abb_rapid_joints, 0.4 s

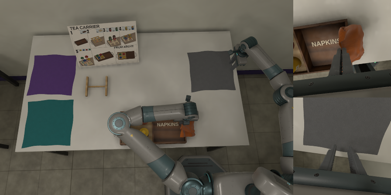R joints 92 10 -96 40 96 -88 -62, 811 -143 72, 0 0 -100, 100 2 0, 35. L joints 107 52 -98 137 100 -85 85, 418 226 130, 0 -1 -100, 2 -100 1, 3. Torso joints 637. Base. Camera 141 436 1417, 32 0 -95, -1 -100 0
T_ROB_R: MoveAbsJ [92.1,10.1,-96.4,39.9,96.0,-87.6,-61.6], vmax, fine, tool0;
T_ROB_R: g_MoveTo 35.4;
T_ROB_L: MoveAbsJ [106.5,52.1,-98.4,137.5,100.3,-85.5,85.2], vmax, fine, tool0;
T_ROB_L: g_MoveTo 2.8;
Set_torso [636.9];
Set_base [0.0,0.0,0.0];

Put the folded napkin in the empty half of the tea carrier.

T_ROB_R: MoveAbsJ [92.2,10.1,-96.4,39.8,96.0,-87.6,-61.6], vmax, fine, tool0;
T_ROB_L: MoveAbsJ [104.1,62.1,-101.5,138.0,95.3,-83.3,76.0], vmax, fine, tool0;
T_ROB_L: g_MoveTo 3.3;
Set_torso [635.9];
